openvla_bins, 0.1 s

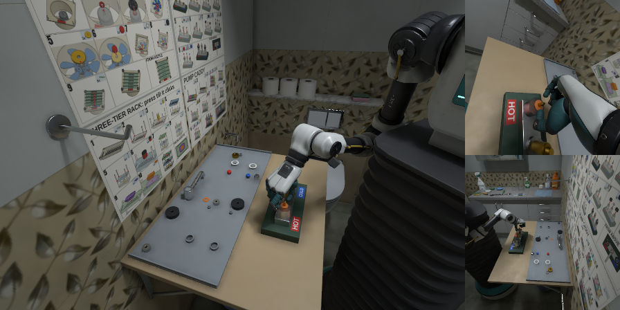R 155 157 733, 3 83 55, -77 37 -52, 18, tips 17 24 106, 17 70 107, 7 44 73, -10 41 64, -22 39 58. Base. Camera 638, -3 -84 -55

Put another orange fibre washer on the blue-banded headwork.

128 120 123 128 128 128 48 128 128 128 128 128 128 128 128 128 128 128 128 128 128 128 128 128 128
